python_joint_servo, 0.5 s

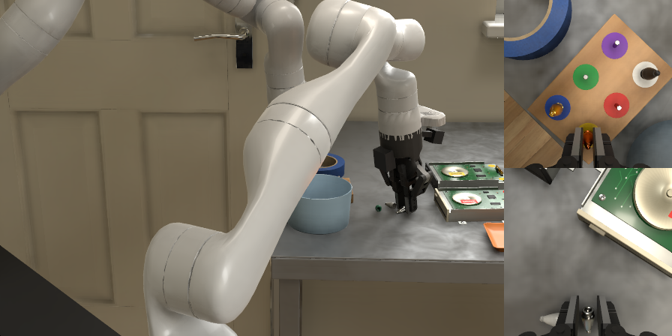R joints 20 66 -13 38 18 69 -37, 744 -65 27, 17 -2 -98, -13 -99 0, 16. L joints 26 45 7 77 -2 50 -21, 636 114 57, 17 0 -98, 1 -100 0, 9. Camera -395 -948 633, 61 71 -36, 75 -66 -1
right.servo_j([0.341, 1.145, -0.229, 0.666, 0.321, 1.204, -0.650])
right.gripper.move(0.016)
left.servo_j([0.462, 0.782, 0.130, 1.336, -0.032, 0.867, -0.371])
left.gripper.move(0.009)

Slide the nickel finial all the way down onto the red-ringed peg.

right.gripper.move(0.010)
left.gripper.move(0.006)
